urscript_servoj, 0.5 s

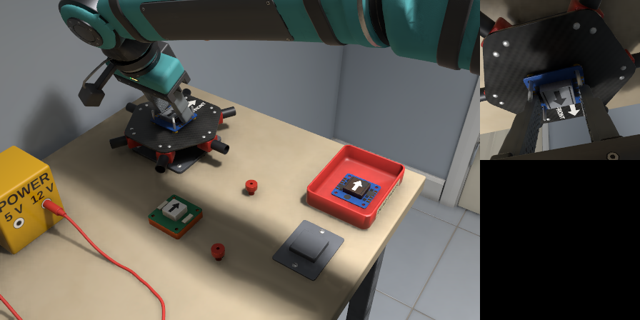R joints 0 21 83 -25 77 97, 864 -88 874, 0 -41 -91, 100 -1 0, 41. Camera 372 392 1329, 46 -61 -64, -81 -58 -2
servoj([-0.0049, 0.3720, 1.4545, -0.4390, 1.3401, 1.6923])
rq_move(160)

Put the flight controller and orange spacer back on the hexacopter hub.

servoj([-0.0122, 0.3190, 1.4193, -0.4004, 1.3779, 1.5119])
